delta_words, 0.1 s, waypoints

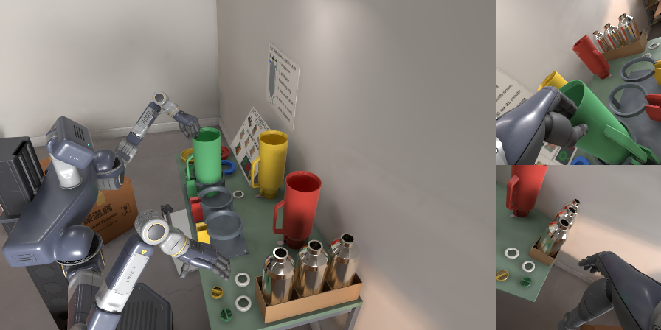R -107 789 610, 0 100 0, 99 0 16, 96, tips 15 -12 123, 21 106 124, 4 106 125, -13 107 122, -28 104 102. L -248 828 1404, 25 96 -10, -88 27 39, 0, tips 17 -37 124, 20 -53 126, 4 -47 123, -12 -47 122, -27 -52 110. Base. Camera 1779, 1 57 82, 100 -2 0

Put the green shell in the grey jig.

R right 0 L right 1 away 1 tipaway 0 open 2t500502500i501497500m499497500r500498500l498496500
